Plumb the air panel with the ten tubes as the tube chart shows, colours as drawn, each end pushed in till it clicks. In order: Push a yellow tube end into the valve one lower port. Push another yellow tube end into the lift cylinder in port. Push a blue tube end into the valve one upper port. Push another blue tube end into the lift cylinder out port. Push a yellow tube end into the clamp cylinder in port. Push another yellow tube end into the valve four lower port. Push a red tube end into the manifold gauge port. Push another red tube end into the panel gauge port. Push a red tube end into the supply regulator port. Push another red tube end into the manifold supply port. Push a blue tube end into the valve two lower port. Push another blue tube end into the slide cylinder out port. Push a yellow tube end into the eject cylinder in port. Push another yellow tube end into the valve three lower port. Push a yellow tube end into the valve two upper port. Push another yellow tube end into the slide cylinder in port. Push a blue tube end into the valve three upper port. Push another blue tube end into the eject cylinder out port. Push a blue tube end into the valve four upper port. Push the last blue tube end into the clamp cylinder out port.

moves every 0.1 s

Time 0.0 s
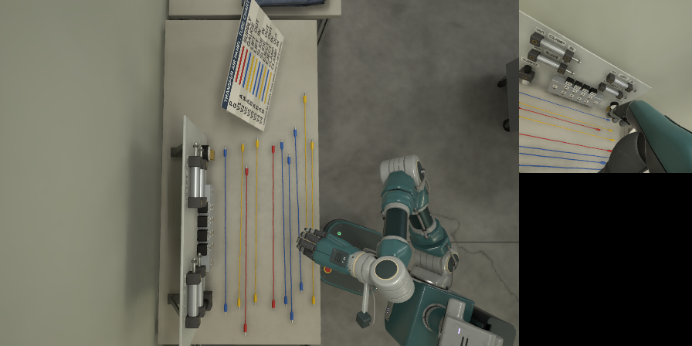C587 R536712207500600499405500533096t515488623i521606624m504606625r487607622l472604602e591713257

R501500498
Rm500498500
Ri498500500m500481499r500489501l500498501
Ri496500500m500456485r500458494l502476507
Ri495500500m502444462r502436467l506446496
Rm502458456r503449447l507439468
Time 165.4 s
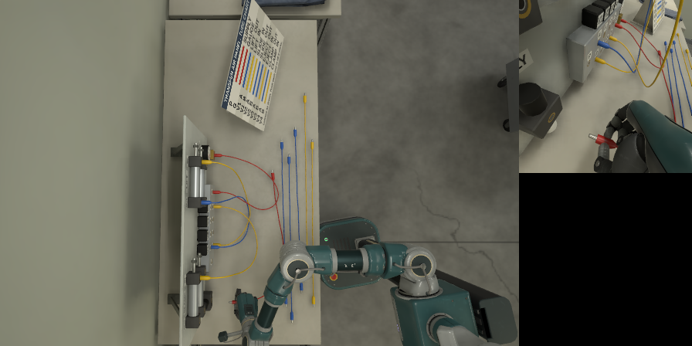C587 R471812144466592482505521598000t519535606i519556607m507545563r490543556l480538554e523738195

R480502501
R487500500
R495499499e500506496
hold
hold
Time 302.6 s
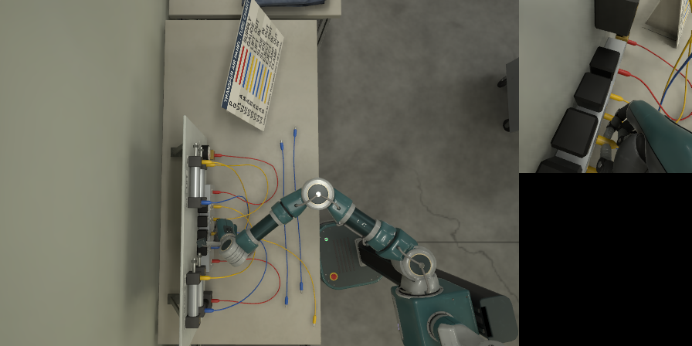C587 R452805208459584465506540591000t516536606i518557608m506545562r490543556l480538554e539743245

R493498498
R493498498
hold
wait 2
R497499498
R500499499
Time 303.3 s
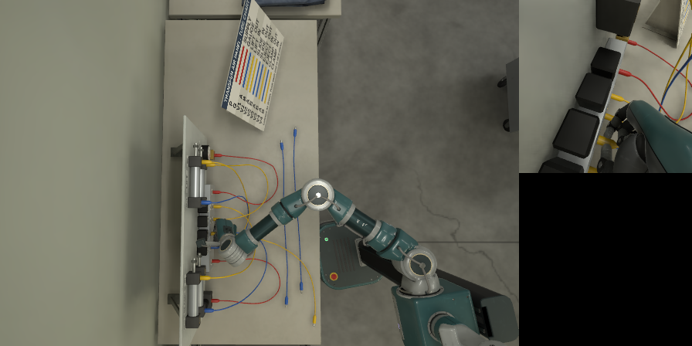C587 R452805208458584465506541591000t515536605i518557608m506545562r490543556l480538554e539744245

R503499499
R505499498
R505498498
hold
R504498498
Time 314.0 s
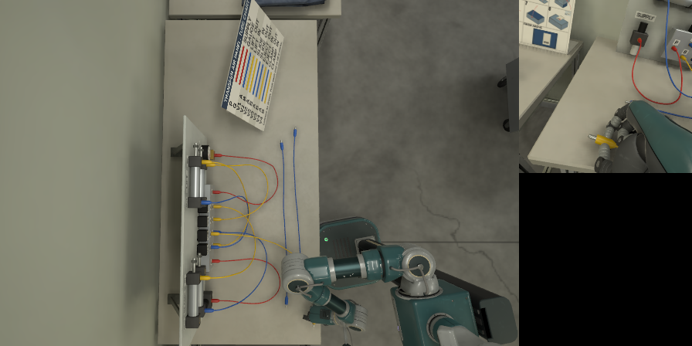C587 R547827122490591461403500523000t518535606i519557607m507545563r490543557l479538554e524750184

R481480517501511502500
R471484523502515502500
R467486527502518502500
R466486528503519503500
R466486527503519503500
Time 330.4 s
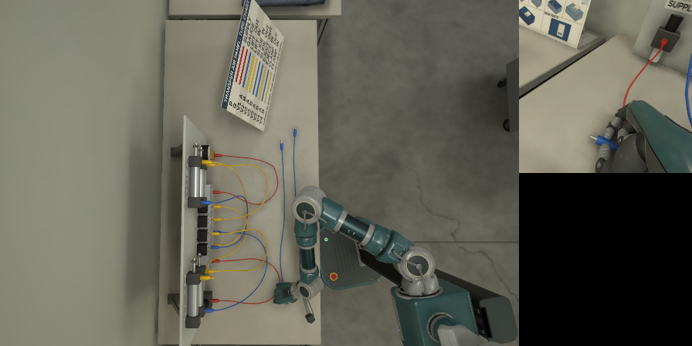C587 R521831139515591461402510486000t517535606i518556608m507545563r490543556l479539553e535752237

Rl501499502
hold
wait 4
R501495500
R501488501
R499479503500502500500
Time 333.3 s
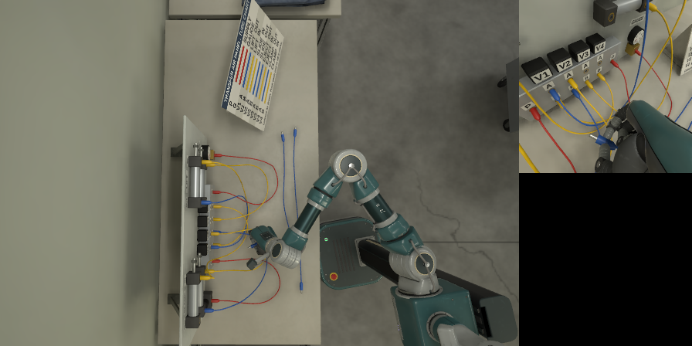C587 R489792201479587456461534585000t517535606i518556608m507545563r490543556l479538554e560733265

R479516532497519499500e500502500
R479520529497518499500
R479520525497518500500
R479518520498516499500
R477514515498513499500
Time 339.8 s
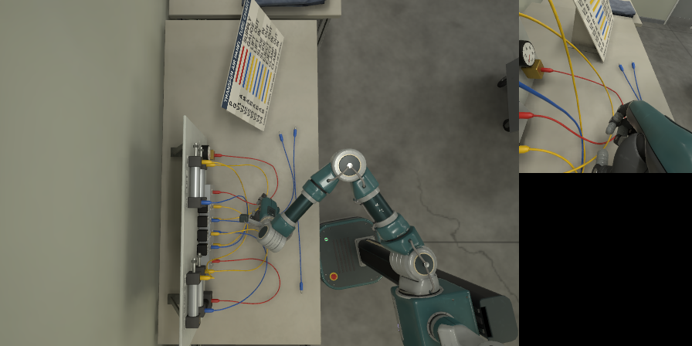C587 R492800235458591494542525587012t518528606i517567608m506544574r490541566l479539559e562735267

R525513541506510497500
R524514542505509498500
R524514543505509498500
R523513543505510498500
R522513543506510498500
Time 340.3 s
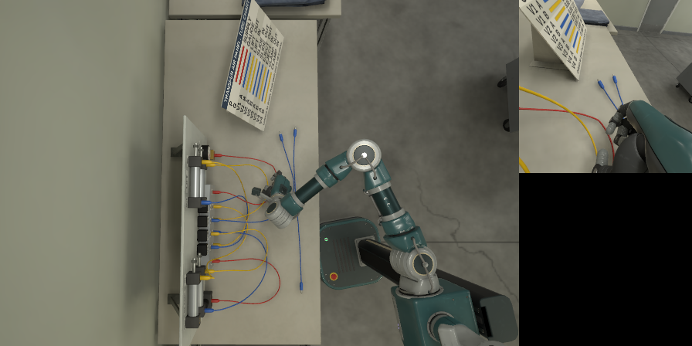C587 R505808259462592510558515580012t518528606i517567608m506544574r490541566l479539559e575738273

R522513543506510498500
R521512544506511498500
R519512545505512498500
R516511545504512498500
R512509546503514498500
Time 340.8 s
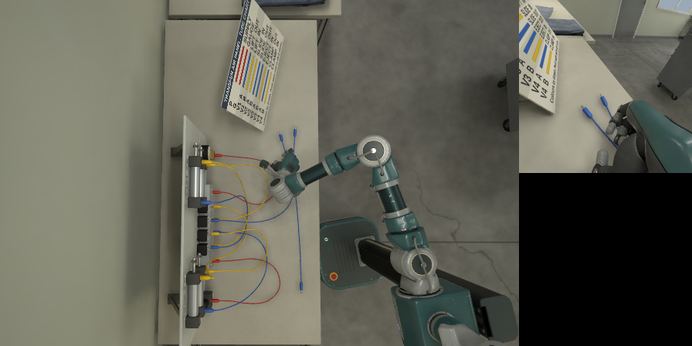C587 R515815284470592525574506568012t518528606i517567608m506544574r490541566l479539559e583740276

R508507545502516499500
R503506538502516499500
R500507530502515499500
R500513521502513499500
R500518514502510499500e476502491
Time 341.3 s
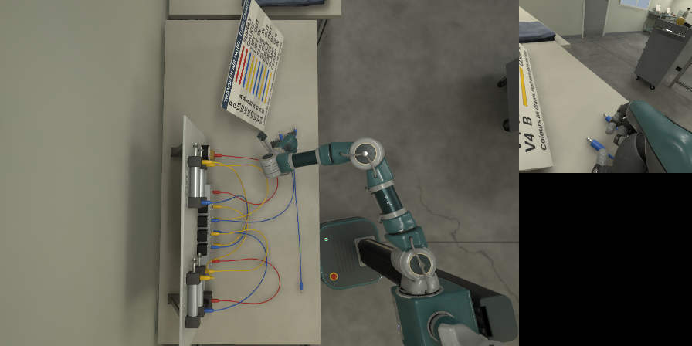C587 R517821304481592535590502545012t518528606i517567608m506544574r490541566l479539559e577741274

R500517506501506499500e481501492
R500511501501503499500e485501493
R502505499
hold
hold
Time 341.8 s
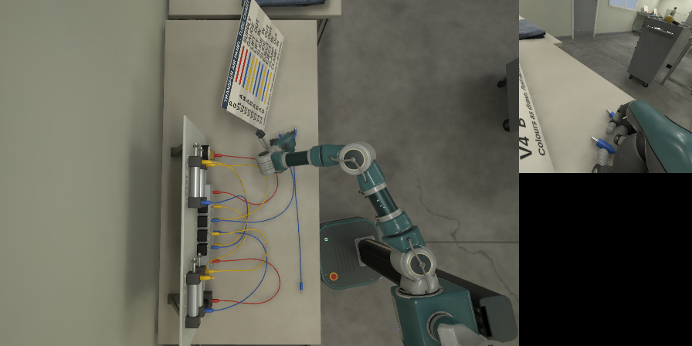C587 R517826306484591537592500539012t518528606i517567608m506544574r490541566l479539559e571742272

hold
R502500499
R503502499500501501500
R504504499
R504504499499502500500
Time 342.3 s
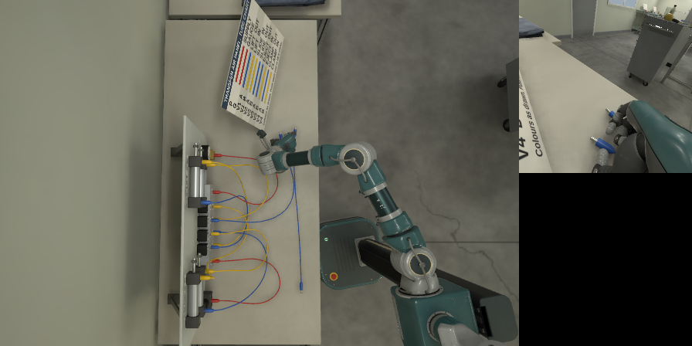C587 R518828306484591537592500538012t518528606i517567608m506544574r490541566l479539559e571742272

R503504498
R502504498
R502505499
R502505499
R502505499
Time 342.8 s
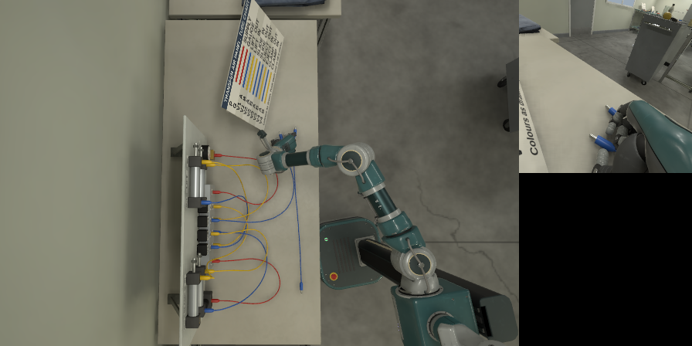C587 R518831305485592537593500537012t518528606i517567608m506544574r490541566l479539559e570743271

R502505499
R502504499
R501504499
R501499499
Rt499500501i500499501
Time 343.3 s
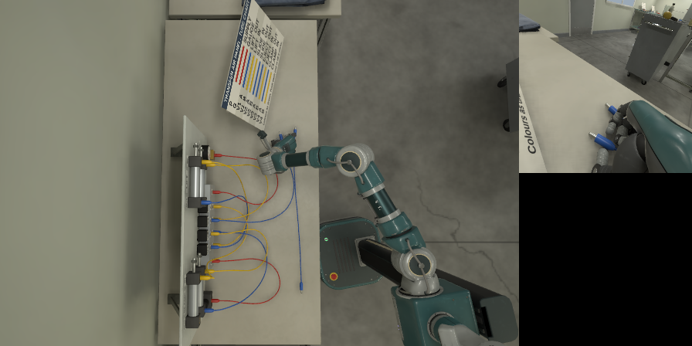C587 R518832305485592537593501537012t518528606i518567608m506544574r490541566l479539559e569743271

R501499500
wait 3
Rt500505500i500495500
hold
Ri501495500
Ri501495500
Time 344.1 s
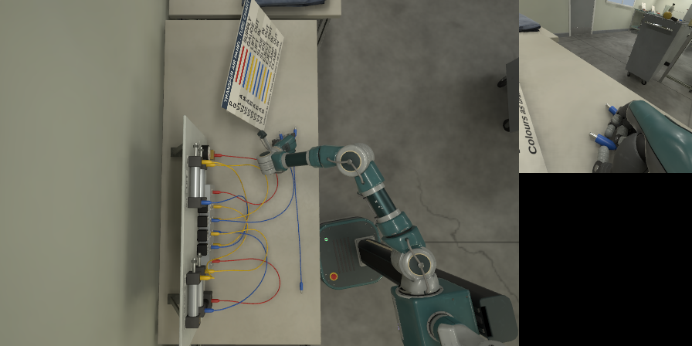C587 R518832305485592537593501537005t518532607i518561608m506543574r490541566l479539559e569743271

R501500499t500502500i501495500
Ri500495500
Rt500501499i500497498
Rt501510494i502490493m500500498r500500498l500501498
Rt502518489i504483488m500500497r500500497l501500497
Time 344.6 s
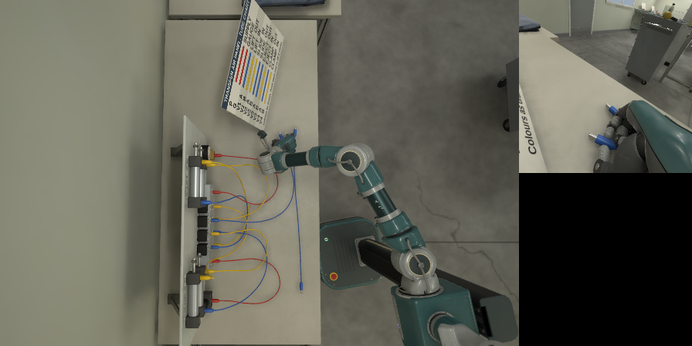C587 R518832305485592537593501537002t518533606i519557607m506543574r490541566l479539559e569743271

Rt502516491i503485491m500500497l501500497
Rt501512495i502488494m500500497r500500497l501501497
R502499499t501509496i502491496m500500497r500500497l501500497
R502500499m500500497l500500498
Rt501510495i502490494m500500497r500500497l500500498
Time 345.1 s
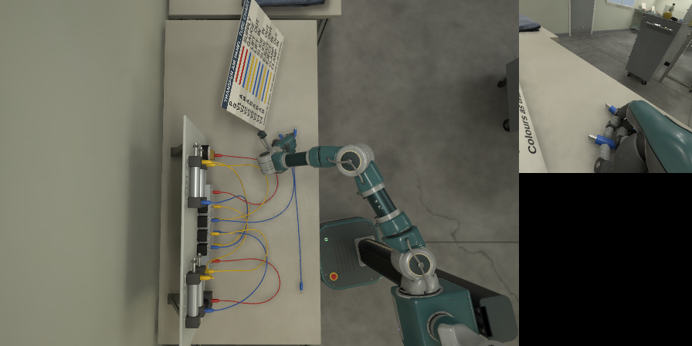C587 R518832305485592537593501537000t518534606i520556608m506544568r490541561l479539554e569743271

Rm500500497l500500498
Rt501512494i501487493m500500497r500501497l500501498
Rt502515492i502485491m500500497r500501497
Rt502517490i502484489l500501499
Rt502519489i503482488m500501498r500501498l500501499
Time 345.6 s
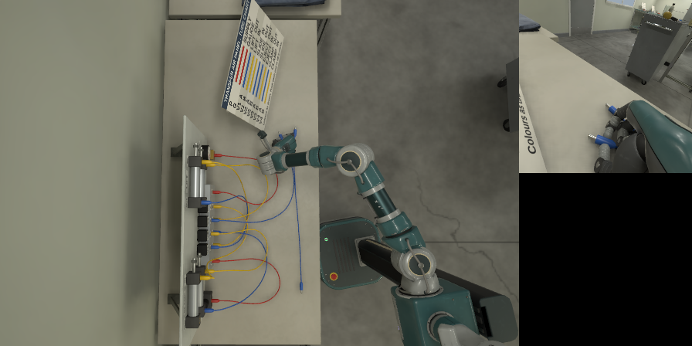C587 R518832305485592537593500537000t518535606i519556608m506544564r490541557l479540552e569743271

Rt503521487i504480486
Rm500501499r500501499l500501499
R501501499
hold
Rl502497503
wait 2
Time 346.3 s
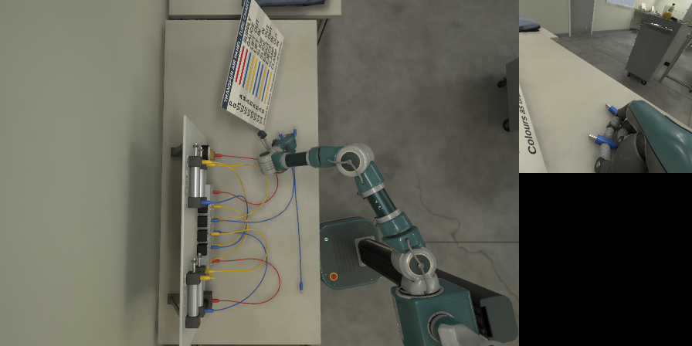C587 R518832305485592537593500537001t518535606i519556608m506545563r490543556l479539553e569743271

Rl501499502
hold
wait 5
R501495499
R502490499
R505489496500496501500
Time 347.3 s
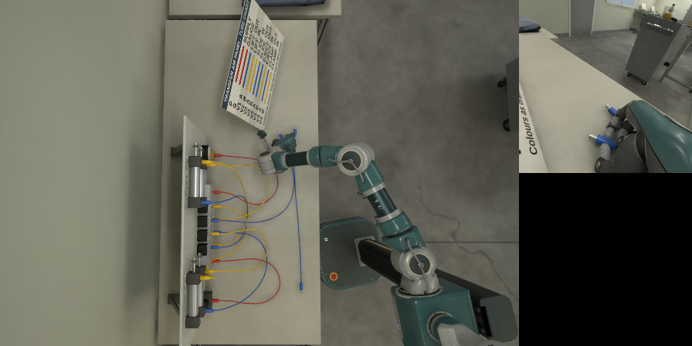C587 R518830305485592537593500537000t518535606i519556608m506545563r490543556l480538554e570743271

R508491490501492500500
R507494480501488500500
R504495472501485499500
R499489470501484498500
R494480471502484498500
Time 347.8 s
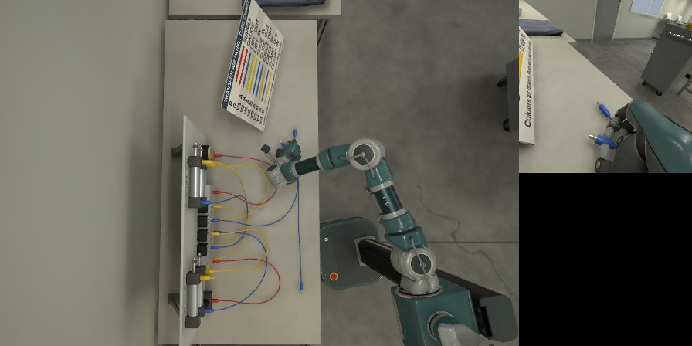C587 R520826295478592534582499557000t518535606i519556608m506545563r490543556l480538554e578741275

R490473470503484497500
R488468469504484497500
R486466469504484497500
R486465470503485497500
R486465469503486498500
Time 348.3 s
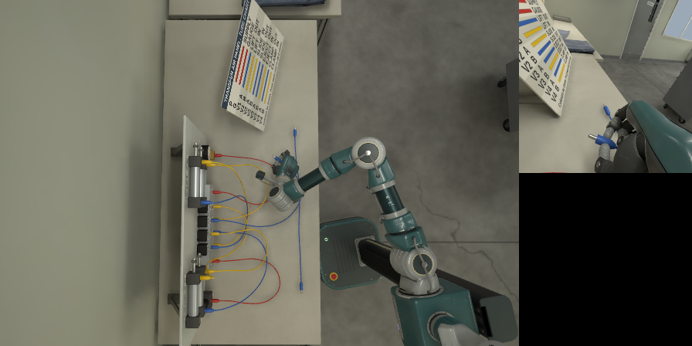C587 R513809278473591532561491579000t518535606i519556608m506545563r490543556l480538554e578740275

R486465469503487498500
R486465469503487498500
R486464469503486498500
R486465470503486497500e488490494
R484466470504485497500e486487493
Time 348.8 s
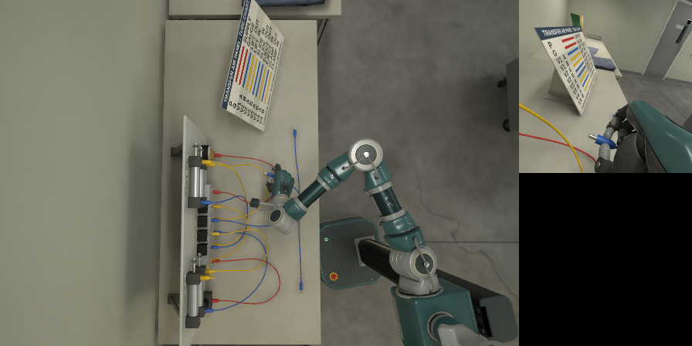C587 R504790262469591529538484591000t518535606i519556608m506545563r490543556l480538554e573736273

R482468470504484497500e484490492
R481470470504484497500e485491492
R478475471503486498500
R474480472503488499500
R467489475503491499500
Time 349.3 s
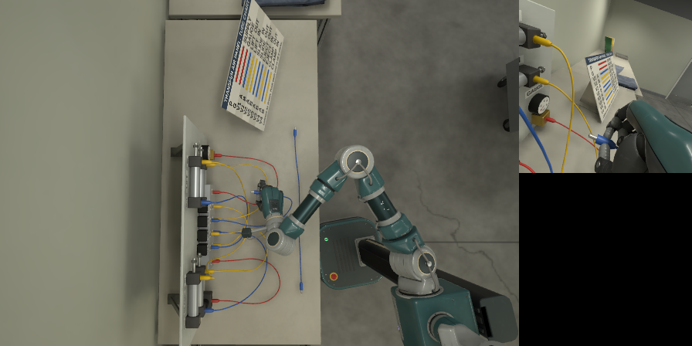C587 R492776247466590526512476596000t518535606i519556608m506545563r490543556l480538554e563730267

R462499478502493499500
R459506483502494500500
R461508489502494501500
R466502495502495501500
R473494499
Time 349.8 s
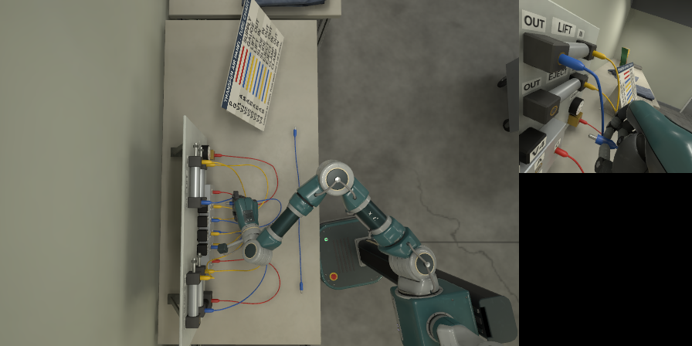C587 R471778239464590526501472596000t518535606i519556608m506545563r490543556l480538554e549728256

R483491501500499500500
R491491502e497495496
R497494502e500495499
hold
R501499500500500501500
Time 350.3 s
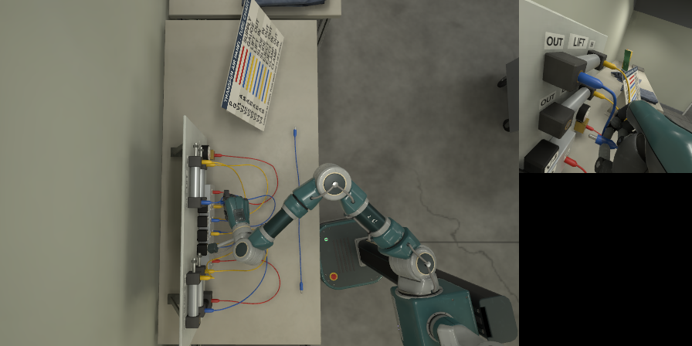C587 R465775240464590525500473596000t518535606i519556608m506545563r490543556l480538554e547726253

R501499499
hold
R499499499
R494499499500501500500
R489499499500502500500
R486500499500503501500
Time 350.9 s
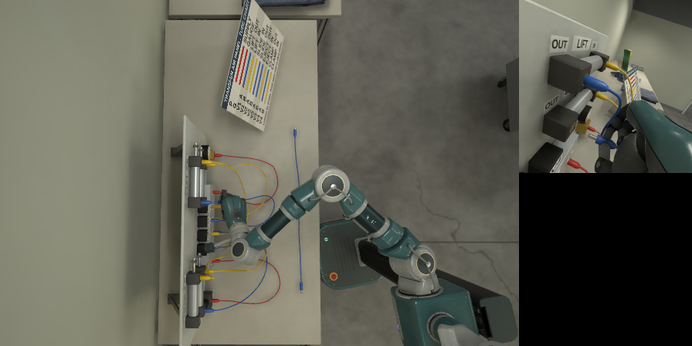C587 R462775240464590526501473596000t518535606i519556608m506545563r490543556l480538554e545726251

R489500499
R493500499500501500500
R495499500500501500500
R496498499
R497498498
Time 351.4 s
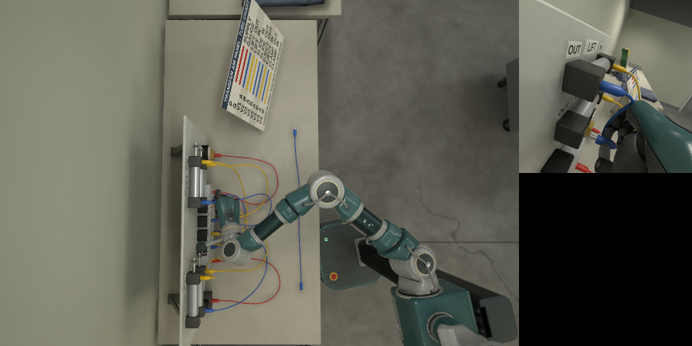C587 R458775240464589527504473596000t518535606i519556608m506545563r490543556l480538554e542727248

R497499499
R497499499
R497498499
R496498499
R496498499
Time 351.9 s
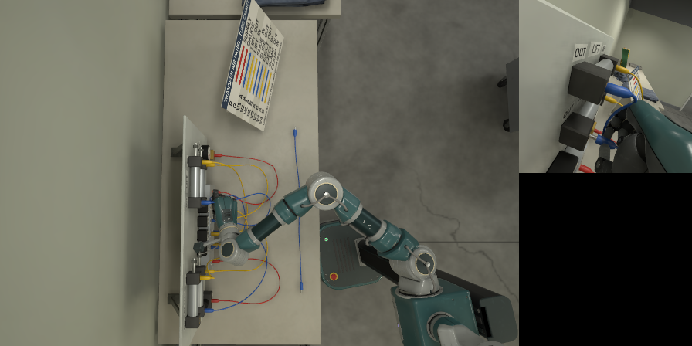C587 R456775240463589527504473596000t518535606i519556608m506545563r490543556l480538554e541727246

hold
hold
hold
R497499498
R494499497
R493498497
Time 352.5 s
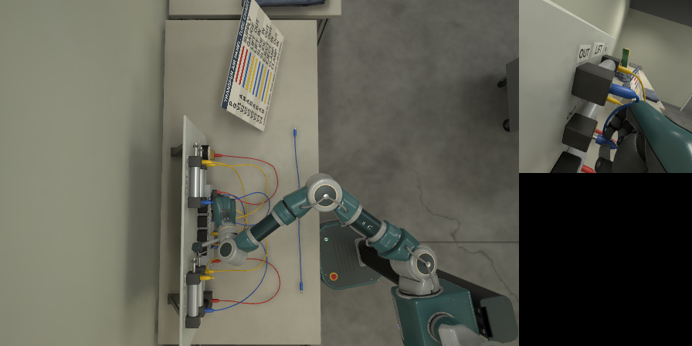C587 R454775240463589527505473596000t517535606i519556608m506545563r490543556l480538554e540727245

R492498497
R491499497
R491499497
R492499497
R493499497
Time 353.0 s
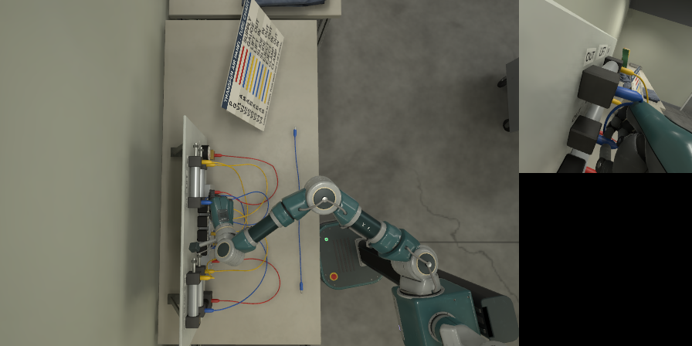C587 R453775240463589527505473596000t516535605i519556608m506545563r490543556l480538554e539727244

hold
hold
R497499497
R500499498
R502499498
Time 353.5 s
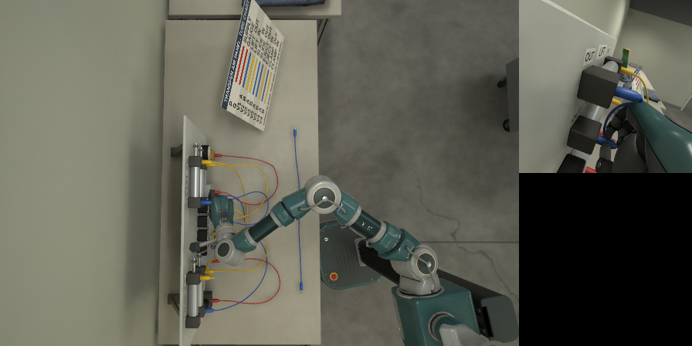C587 R453775240462589527505473596000t517535605i519556608m506545563r490543556l480538554e539727244

R503499498
R503499497
R503499497
hold
hold
